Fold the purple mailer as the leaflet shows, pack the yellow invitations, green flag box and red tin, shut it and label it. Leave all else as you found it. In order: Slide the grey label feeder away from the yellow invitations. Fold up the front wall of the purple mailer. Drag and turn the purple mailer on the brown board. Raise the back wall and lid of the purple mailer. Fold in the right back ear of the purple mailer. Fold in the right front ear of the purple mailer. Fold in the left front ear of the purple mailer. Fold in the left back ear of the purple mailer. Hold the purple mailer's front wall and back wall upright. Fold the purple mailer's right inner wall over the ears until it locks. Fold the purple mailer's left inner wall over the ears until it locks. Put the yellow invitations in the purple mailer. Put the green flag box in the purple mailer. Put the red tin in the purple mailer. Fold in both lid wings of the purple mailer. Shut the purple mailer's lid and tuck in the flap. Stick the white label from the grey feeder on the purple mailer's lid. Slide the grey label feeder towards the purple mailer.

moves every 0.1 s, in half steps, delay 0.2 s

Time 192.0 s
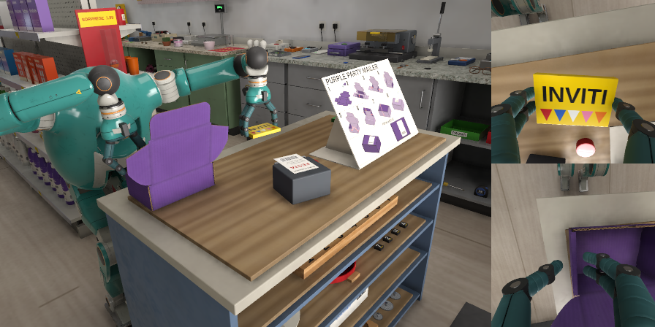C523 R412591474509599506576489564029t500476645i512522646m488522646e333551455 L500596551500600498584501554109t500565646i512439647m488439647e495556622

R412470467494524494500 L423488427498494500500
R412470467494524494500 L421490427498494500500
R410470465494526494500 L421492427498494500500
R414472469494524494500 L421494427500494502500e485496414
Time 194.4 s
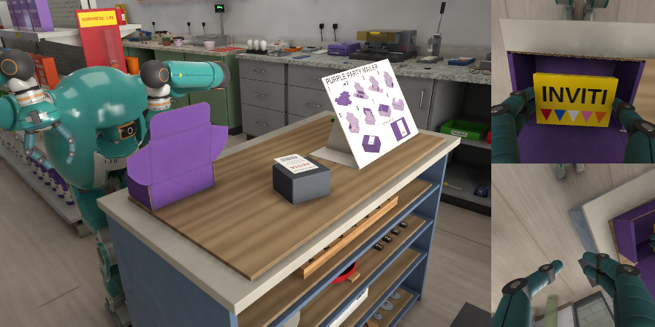C523 R378580461519598494592485537029t500476645i512522646m488522646e297547463 L438597491500600500574500567109t500565646i512439647m488439647e472554556

L500560500
L500554500t500491502i500506501m500507501
L500540500t500497501i500502501m500502501
L500526500t500501500i500499500m500499500
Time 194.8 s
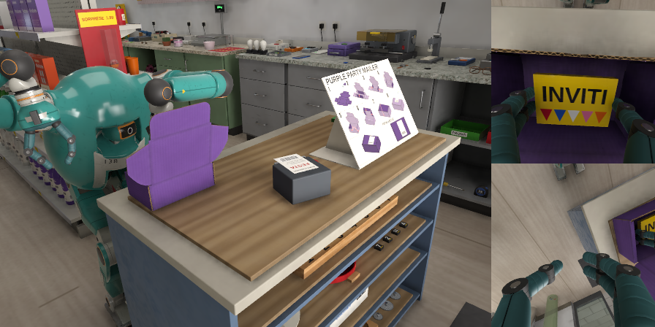C523 R378580461519598494592485537029t500476645i512522646m488522646e297547463 L438610491500600500574500567109t500565646i512439647m488439647e474561556

L500512500t500502500i500498500m500498500
L500504500t500503500i500497500m500497500
Lt500504500i500496500m500496500
Lt500506500i500493500m500492500
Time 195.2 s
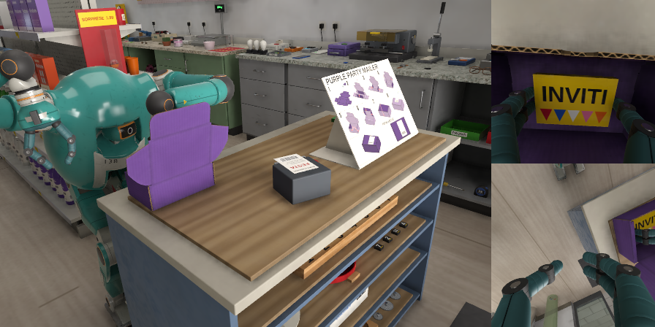C523 R378580461519598494592485537029t500476645i512522646m488522646e297547463 L438615491500600500574500567114t500568646i512437647m488437647e474563557

Lt500504500i500494500m500494500
hold
hold
Lt500499500
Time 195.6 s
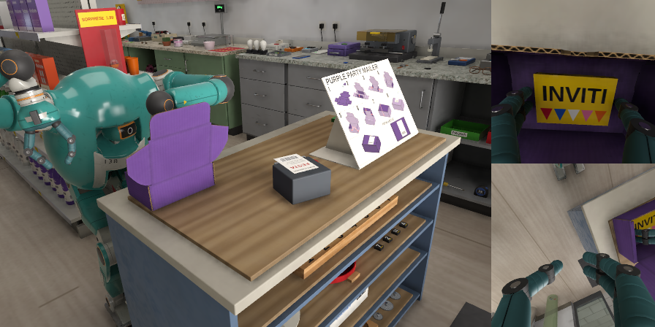C523 R378580461519598494592485537029t500476645i512522646m488522646e297547463 L438615491500600500574500567126t500573646i512429647m488429647e474563557

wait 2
R534500526500504504500t500491500i500509500m500509500e542494484 L500468500e498476500
R570502552502508506500t500483500i500518500m500518500 L500432500e494456500
R584502561504510508500t500476500i500525500m500525500 L504410502
R582502561504510508500t500481500i500520500 L510408506t500496500i500504500m500504500
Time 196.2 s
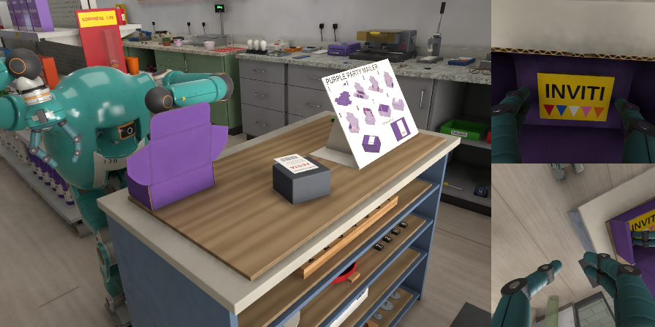C523 R386581466516599494593487535043t500469645i512529647m488529647e306546460 L438607491501600500574500567126t500572646i512429647m488429647e473558557

R582502561502510506500 L530420518496496502500t500488500i500511500m500512500
R582502563502510506500e612486499 L556442534494492504500i500511500m500512500
R582502563504510506500e608488507 L580460549492492508500t500491500i500511500m500511500
R582502561504510506500e606490515 L592470555490490508500t500494500i500511500m500511500
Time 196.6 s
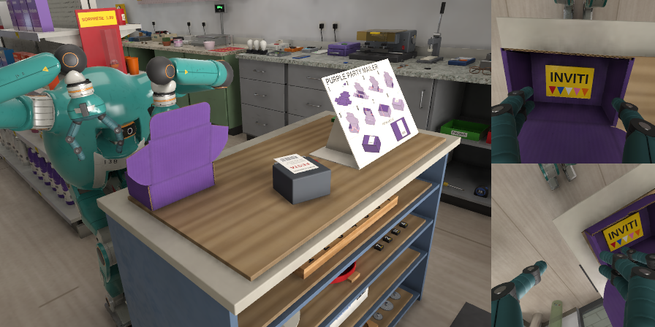C523 R403581480510599496596492527080t500451645i512548647m488548647e331545457 L445591495499600497573502569107t500563646i512438647m488438647e477551562

R582504561504508506500e604492523 L596474559490490508500t500495500i500511500m500511500
R582502561504508506500e600490531 L596472559490490508500t500495500i500511500m500511500
R580502561504510506500 L594470561490488508500t500494500i500504500m500504500
R580502561502510506500 L592468563490488508500t500493500i500504500m500505500
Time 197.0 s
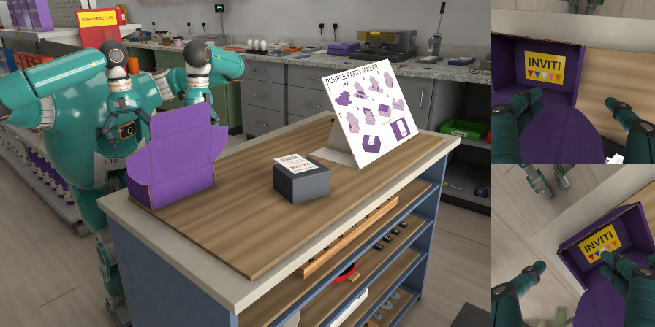C523 R422582493504600498598496520081t500450645i512549647m488548647e355542462 L465584507493599489567513573089t500556646i512450647m488451647e488551582

R580504561502510506500 L590466565490488508500t500492500i500503500m500503500
R576502557502508506500 L586462567488486508500t500501500e515492588
R546502536 L582460571488486508500t500500499m500501500e509490588
R514500512502502500500 L575456575488488510500t500497500e503492586
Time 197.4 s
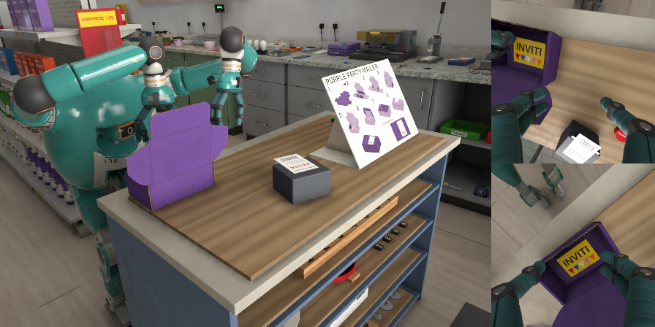C523 R439582507498600500599502513081t500450645i512549647m488548647e375542473 L485576521488597480558523578078t500549646i512454647m488455647e494550601

L555456582488488508500t500498500m500501500
L537462590492490506500t500494500i500505500m500505500
L515486598500498500500t500499500i500501500m500501500
L501512600508508494500t500494500i500504500m500504500
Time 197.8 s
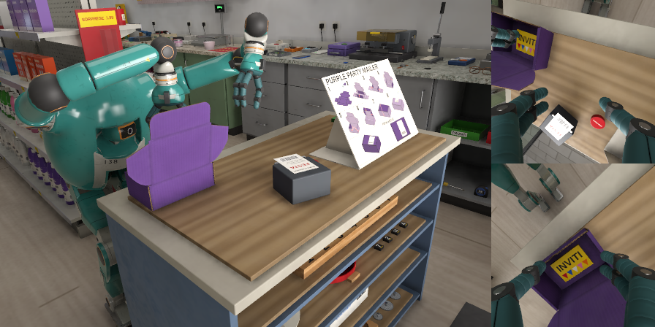C523 R441582508498600501599501512081t500450645i512549647m488548647e377542475 L498567539484594470550533580075t500548646i512455647m488456647e494549620

L507540594514514490500t500500499i500498500m500498500
L521558588518518488500
L537566582520518488500t500502500
L549568576520518488500
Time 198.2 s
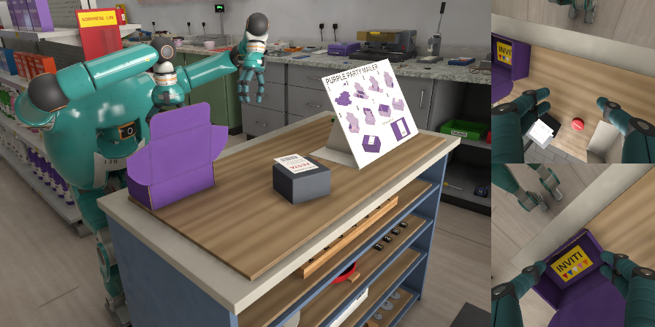C523 R441582508499600501599501512081t500450645i512549647m488548647e377542474 L499573557488597478557525578070t500544646i512457647m488457647e491549634

L556566572518518488500
L560564570516516488500
L566564568516514488500
L562558562514514490500
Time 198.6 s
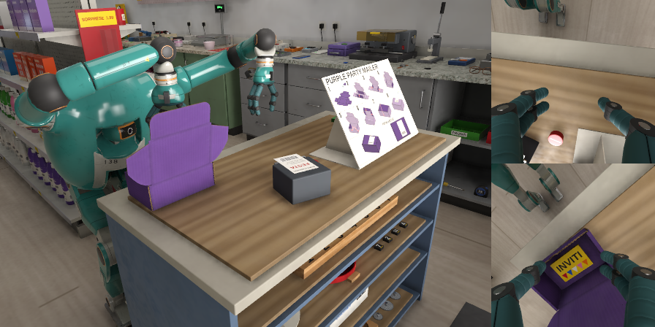C523 R441582508499600501599501512081t500450645i512549647m488548647e377542474 L512589576496600493570508571074t500546646i512455647m488456647e486549646

L540536538508508494500
L514512514
hold
hold
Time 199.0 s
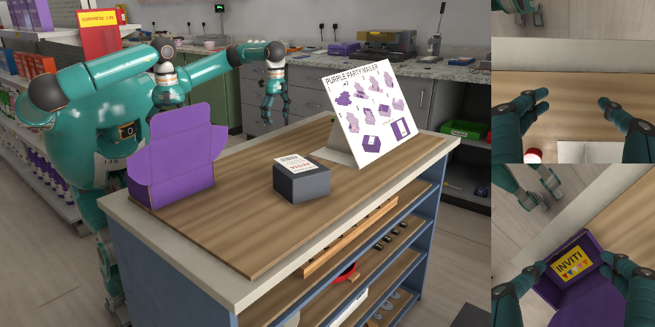C523 R441582508498600501599501512081t500450645i512549647m488548647e377542474 L521597585500600500574500567074t500546646i512455647m488456647e485550649

hold
B501502500
B501506501
B502510501
B504514501
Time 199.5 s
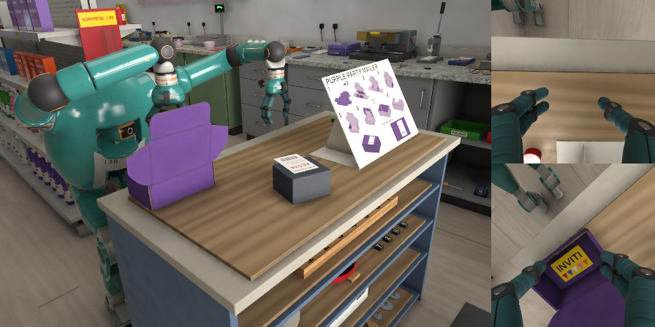C523 R441582508499600501599501512081t500450645i512549647m488548647e378542475 L522597585501600500574500567074t500546646i512455647m488456647e486550650

B505518501
B506521502
B506525502
B507528502
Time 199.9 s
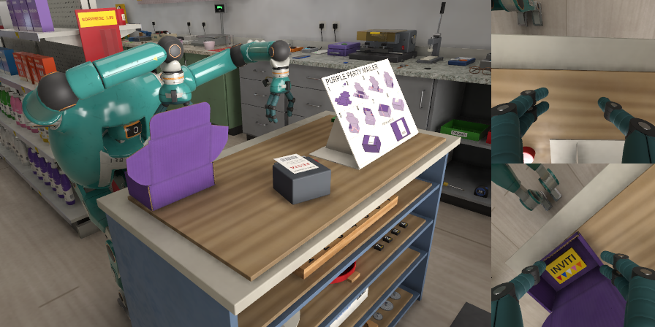C523 R448582512499600501599501512081t500450645i512549647m488548647e385542479 L528597589500600500574500567074t500546646i512455647m488456647e492550654

B508530502
B509533503
B509535503
B509536503
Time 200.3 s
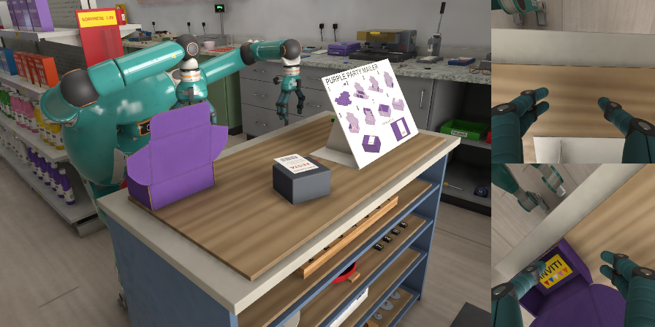C523 R460582518499600501599501513081t500450645i512549647m488548647e398542485 L539597596500600500573500568074t500546646i512455647m488456647e504550661

B509537503
B510538503
B510538503
B510538503
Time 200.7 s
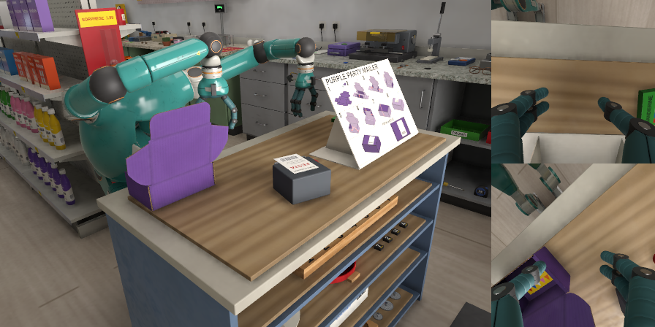C523 R473582526498600501599501514081t500450645i512549647m488548647e410542491 L552597604500600500573500568074t500546646i512455647m488456647e514550668

B510537502
B510536502
B509534503
R500500500 B508532503
